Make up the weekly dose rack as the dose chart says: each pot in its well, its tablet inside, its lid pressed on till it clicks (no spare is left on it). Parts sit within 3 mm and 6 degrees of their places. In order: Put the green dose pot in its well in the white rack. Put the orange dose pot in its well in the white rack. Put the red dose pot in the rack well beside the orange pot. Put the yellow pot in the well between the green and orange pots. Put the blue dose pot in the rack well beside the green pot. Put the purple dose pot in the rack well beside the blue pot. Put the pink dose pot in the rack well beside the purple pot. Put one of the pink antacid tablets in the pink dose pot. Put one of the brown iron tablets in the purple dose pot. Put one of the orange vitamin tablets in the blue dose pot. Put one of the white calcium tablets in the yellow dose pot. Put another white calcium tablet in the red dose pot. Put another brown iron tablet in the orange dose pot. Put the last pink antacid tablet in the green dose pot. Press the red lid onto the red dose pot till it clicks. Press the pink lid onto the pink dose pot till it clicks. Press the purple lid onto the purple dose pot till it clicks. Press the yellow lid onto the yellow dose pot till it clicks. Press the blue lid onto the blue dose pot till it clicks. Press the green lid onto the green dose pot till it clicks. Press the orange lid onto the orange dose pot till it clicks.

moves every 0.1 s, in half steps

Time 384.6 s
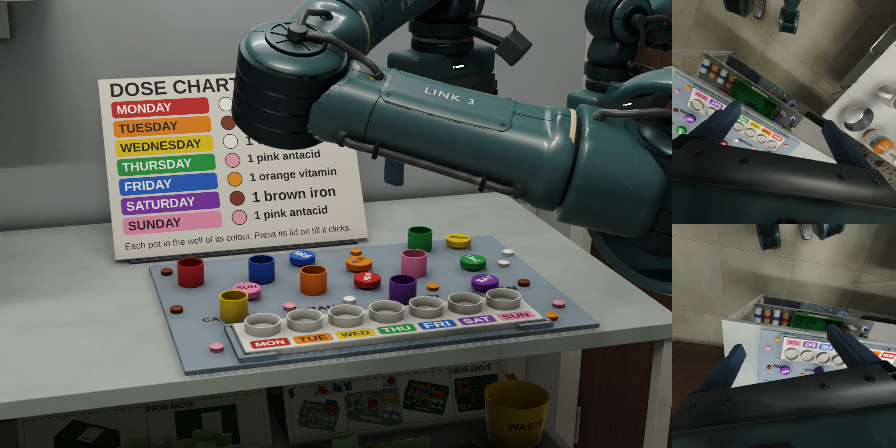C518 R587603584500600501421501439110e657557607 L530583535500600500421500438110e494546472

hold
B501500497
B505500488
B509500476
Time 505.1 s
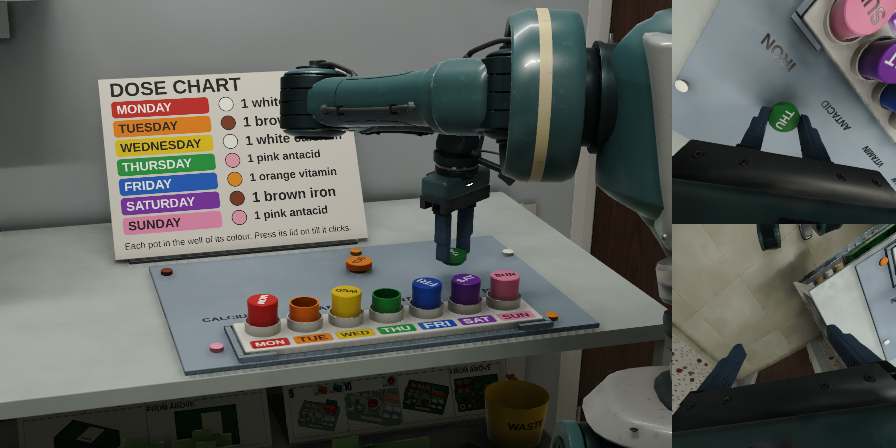C518 R650603619501600500400501509110e717557589 L546647644500600501433500426039e495576590

L444474415
L443474413
L442472416
L442474416
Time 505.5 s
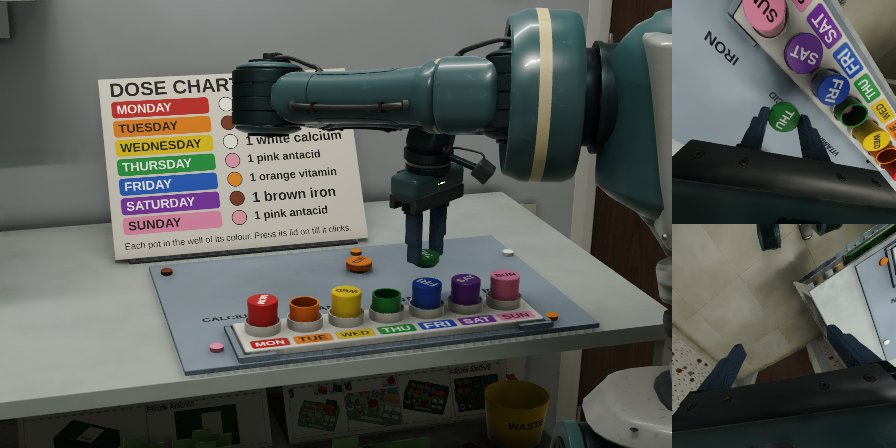C518 R650603619501600500400501509110e717557589 L534641625500600501433500426039e482571572

L442480416
L443490417
L456512435
L470532455
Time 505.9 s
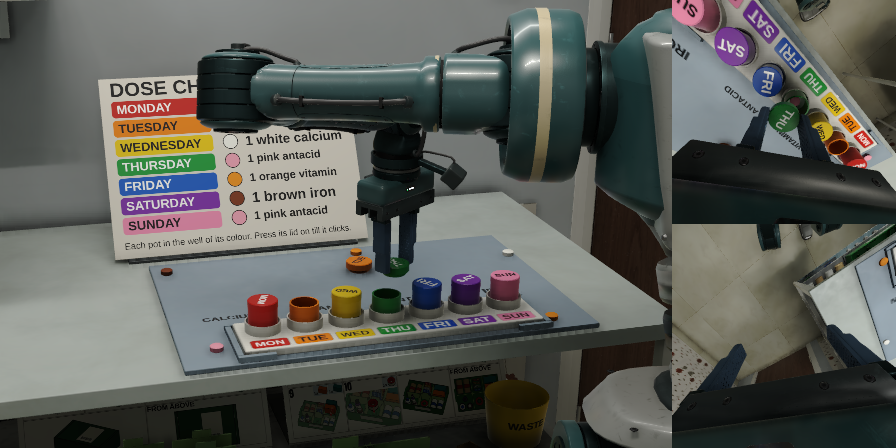C518 R650603618501600500400501509110e717557589 L523639608500600500433500426039e476565553

L485526479
hold
hold
hold
hold
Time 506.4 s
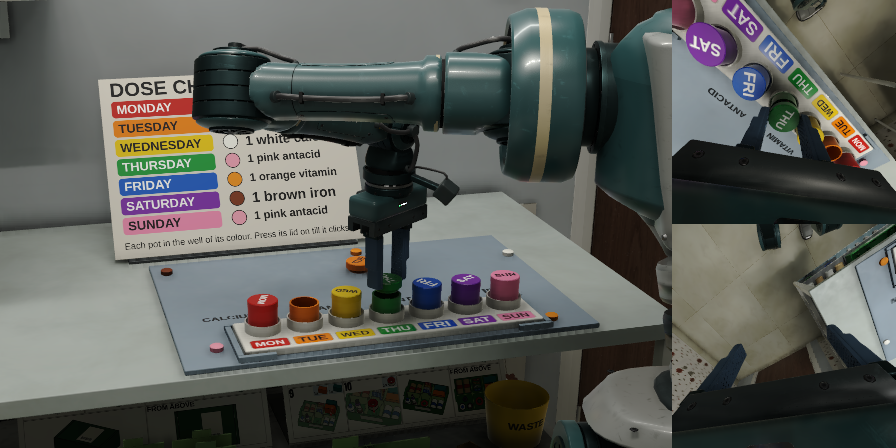C518 R650603619501600500400501509110e717557589 L521642605500600500433500426039e476564551

L500510500
L501520502
L500526500
L500524500
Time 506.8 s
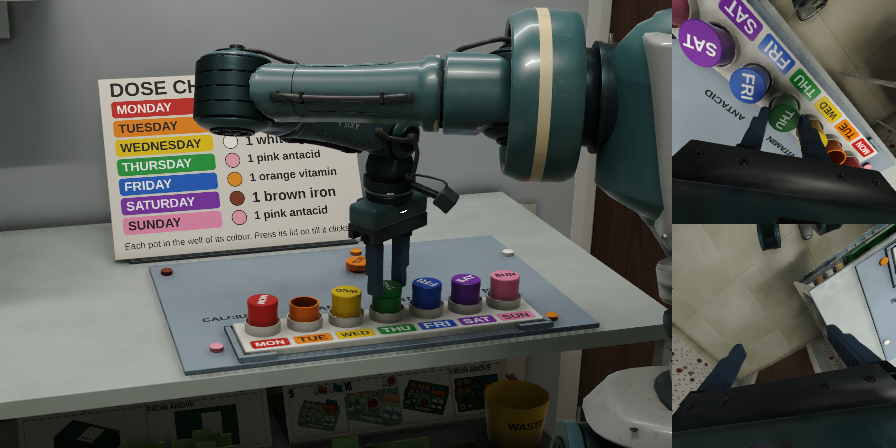C518 R650603619501600500400501509110e717557589 L521645606500600500433500426039e476565552

L499518498
L500516500
L499502498
L499486498
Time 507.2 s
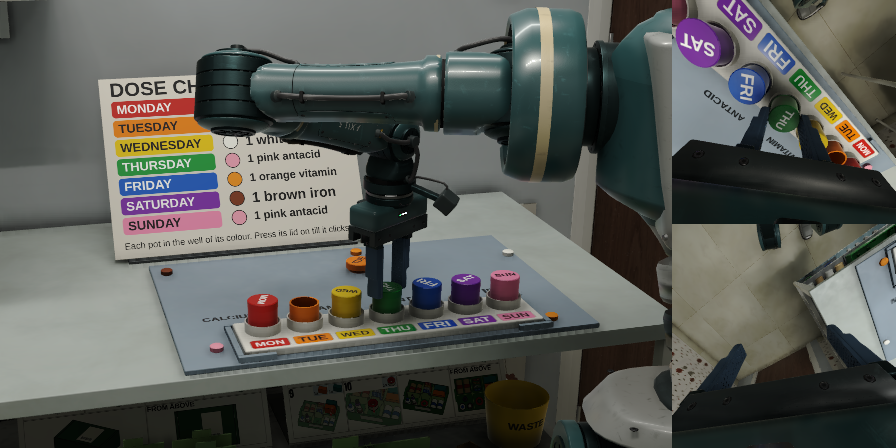C518 R650603618501600501400501509110e717557589 L521646606499600500433500426039e476565552

L500484500
hold
hold
hold
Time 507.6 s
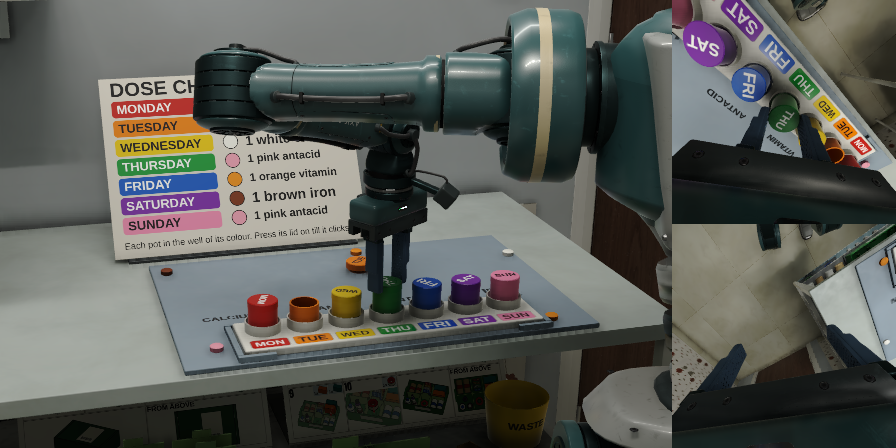C518 R650603619501600500400501509110e717557589 L521644606500600500433500426039e476565551

L499508498
L499516498500500500511
L500512500
hold
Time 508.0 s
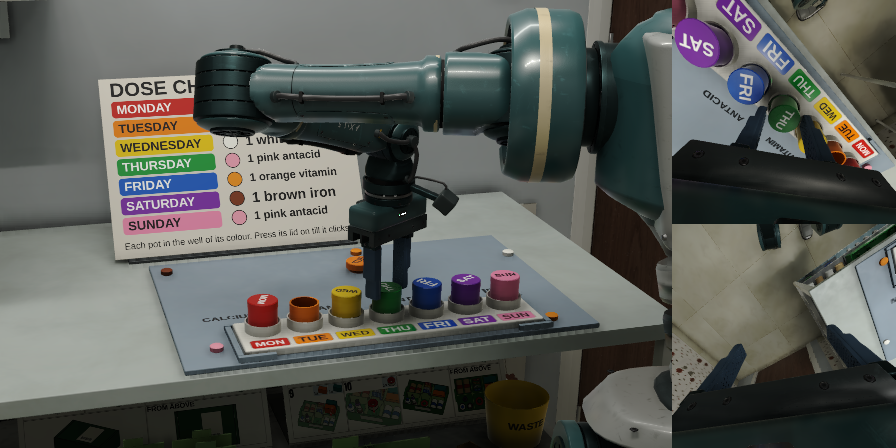C518 R650603619501600500400501509110e717557589 L521646606500600500433500426046e476565552

hold
hold
hold
L500472507
L496448521500500500505
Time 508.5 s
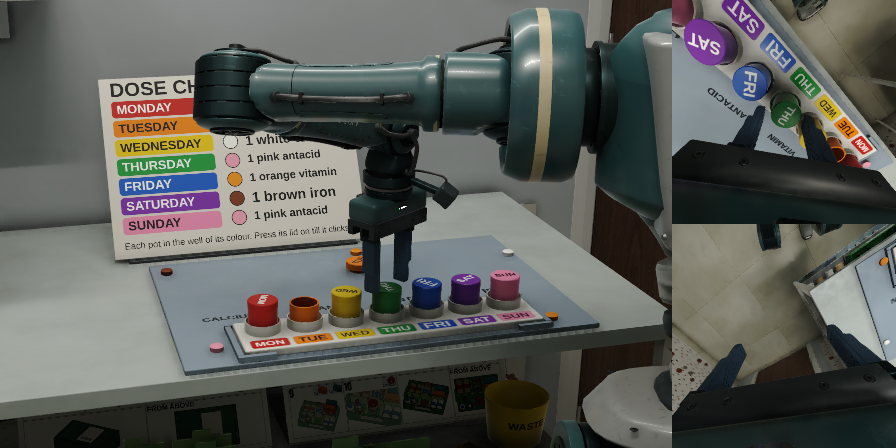C518 R650603619501600500400501509110e717557589 L521642607500600500433500426050e476565551

L490452550
L487476580
L486504597
L485524600e522516575
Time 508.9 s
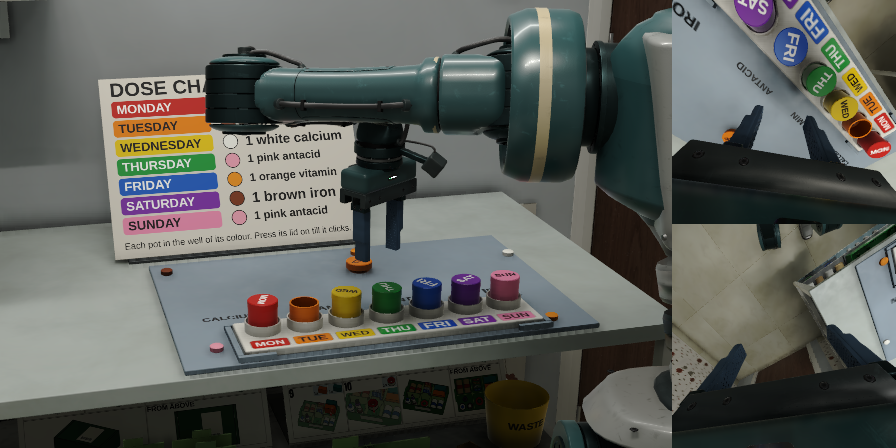C518 R650603619501600500400501509110e717557589 L518639624500600499433500426055e478567560

L484530601
L483530604
L485534600
L486536597
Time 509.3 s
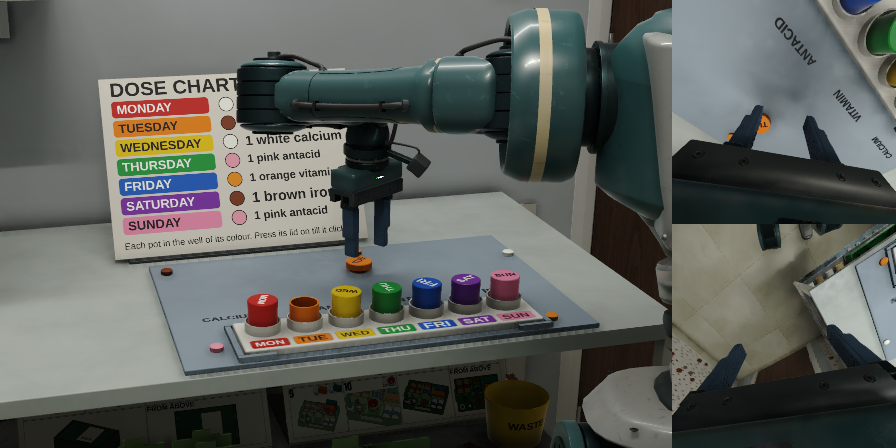C518 R650603619501600500400501509110e717557589 L514645646500600499433500426055e485571577

L485536584
L488532566
L494520536
hold
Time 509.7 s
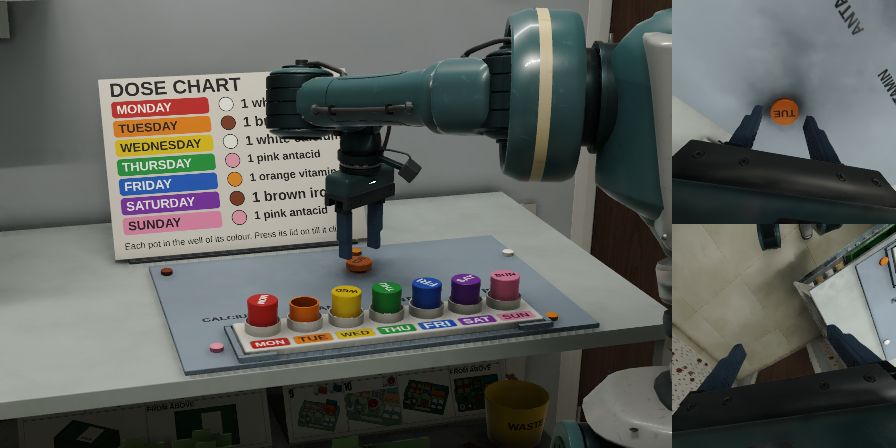C518 R650603619501600500400501509110e717557589 L512651657500600499433500426055e493576588

hold
hold
hold
hold
L498514501
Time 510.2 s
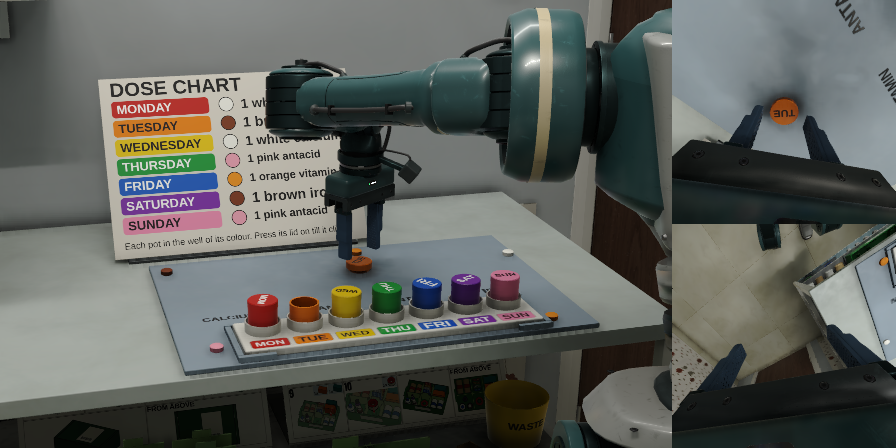C518 R650603619501600500400501509110e717557589 L512651657500600500433500426055e493576588

L498526501
L500524500
L503514501502500499478
L500508500
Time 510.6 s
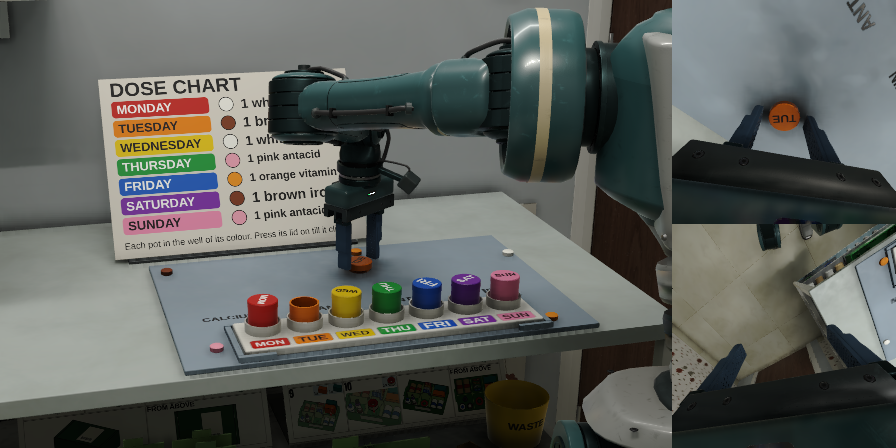C518 R650603619501600500400501509110e717557589 L512655657500600500433500426054e494577588

L500504500500500500500
L500502500
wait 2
L500502500500500500493
L500502500500500500504
hold
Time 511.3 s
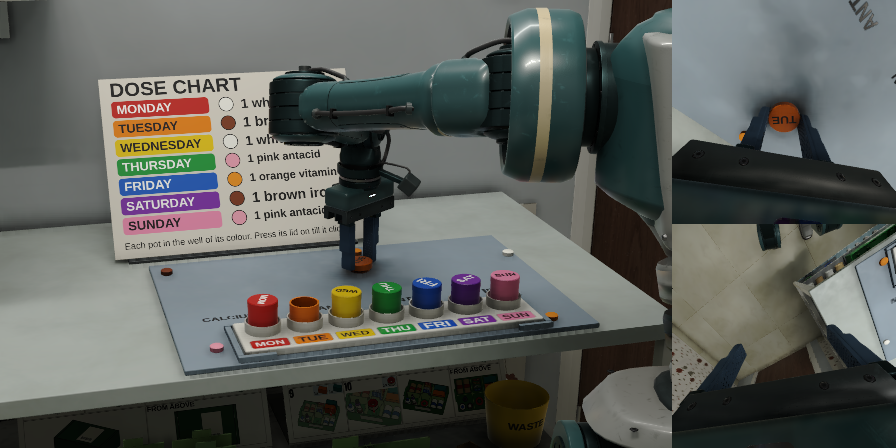C518 R650603619501600500400501509110e717557589 L512656657500600500433500426039e494578588

hold
L493488476
L483474452
L475466431
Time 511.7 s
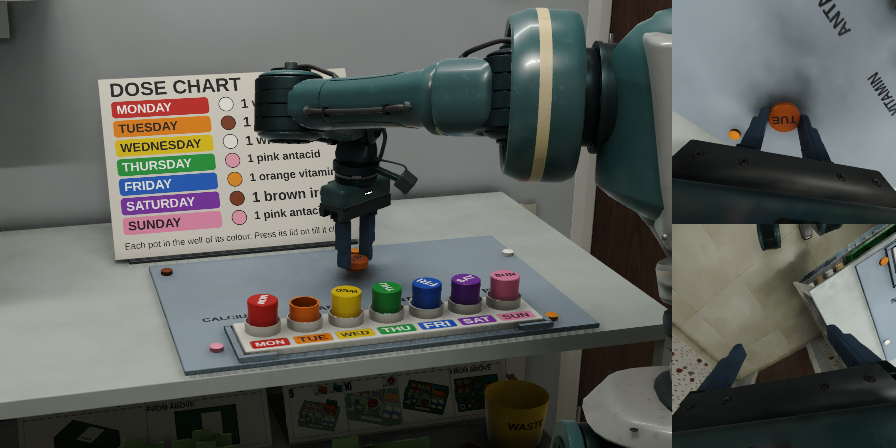C518 R650603619501600500400501509110e717557589 L510653652500600500433500426039e490576584

L472468419
L470470411
L470470408
L470470408
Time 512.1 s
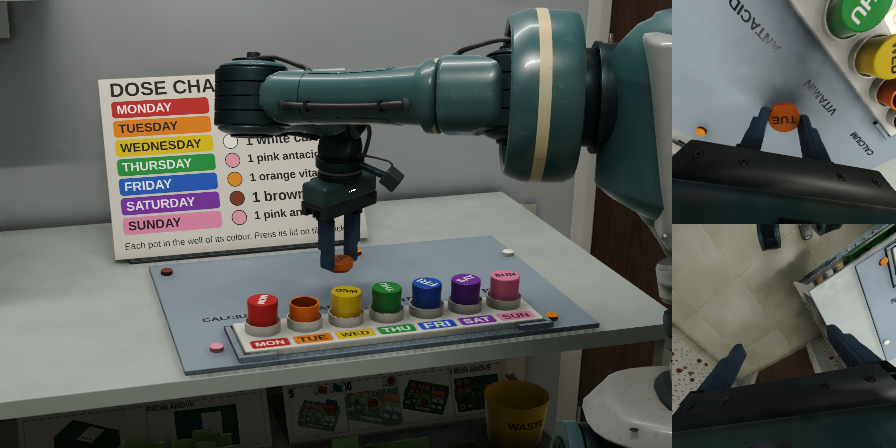C518 R650603619501600500400501509110e717557589 L504645631500600501433500426039e480570566

L469470409
L469470409
L469472409
L469478409
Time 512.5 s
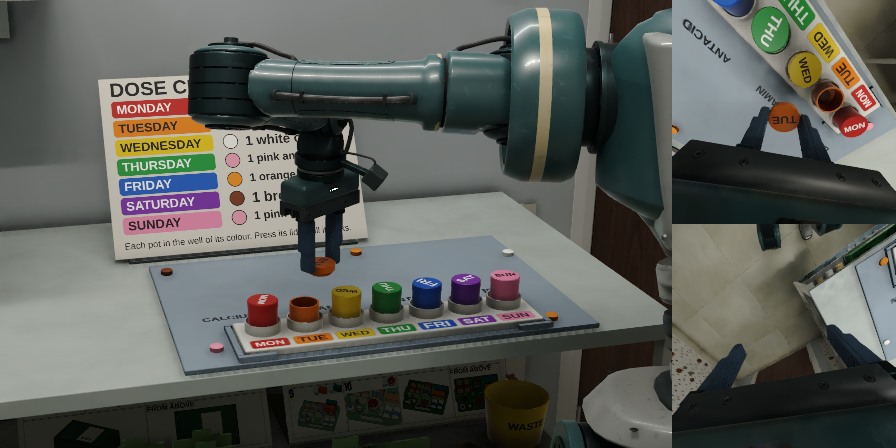C518 R650603619501600500400501509110e717557589 L497639611500600501433501426039e475562546

L470488411e499472409
L477510430
L484530454
L493526476
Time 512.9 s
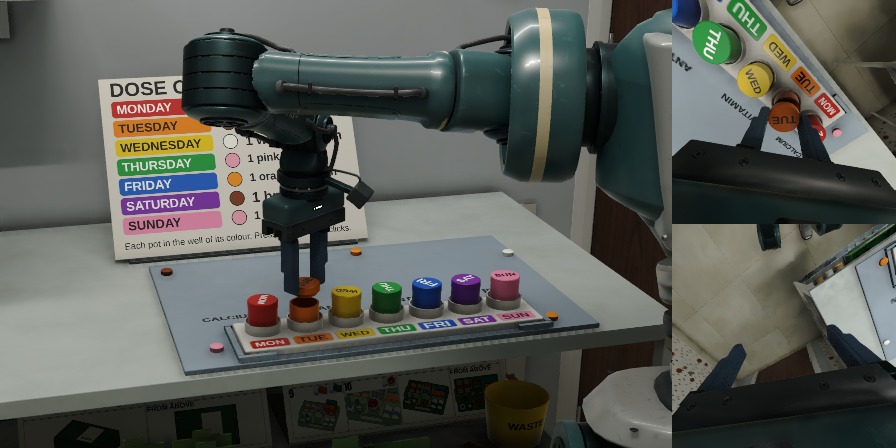C518 R650603619501600500400501509110e717557589 L493642598500600500433500426039e475557532

L498510492
hold
hold
L500510500
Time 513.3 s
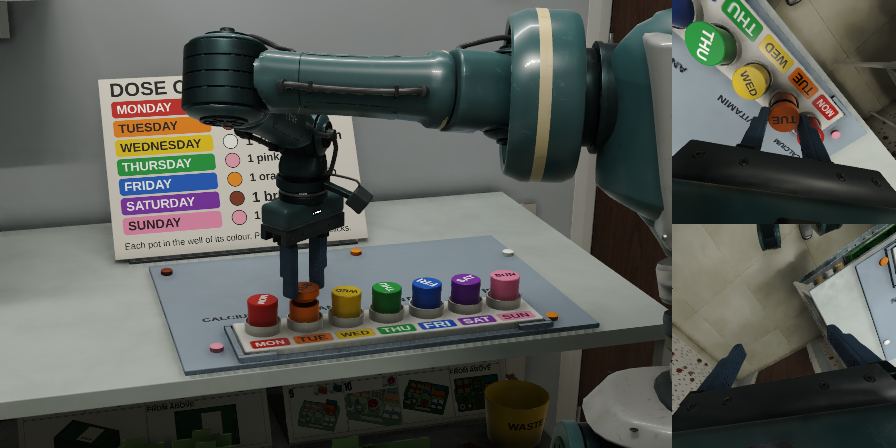C518 R650603619501600500400501509110e717557589 L493643597500600500433500426039e475557531

L500520500
L500524500
L500522500
L500518500
